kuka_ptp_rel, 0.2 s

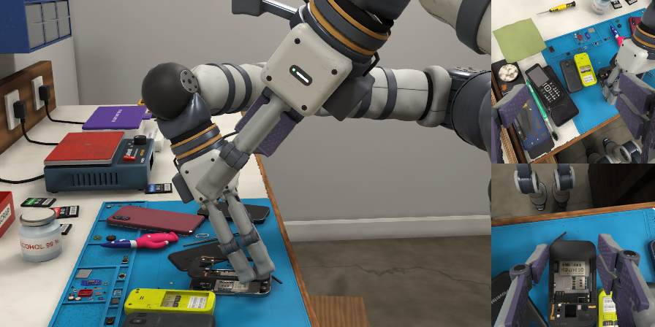R joints 124 0 95 51 117 105 -116, 437 32 48, -43 15 -89, 15 98 10, 56. L joints 145 59 102 110 103 80 33, 469 186 224, 51 -37 -78, -43 -89 14, 100. Torso joints 329. Camera 498 662 374, -8 -95 -31, -100 8 0

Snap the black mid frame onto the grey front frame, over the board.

R: PTP_REL {A1 -0.40, A2 0.13, A3 -0.15, A4 0.31, A5 -0.22, A6 -0.39, A7 -0.05}
R: GRIP(41.0)
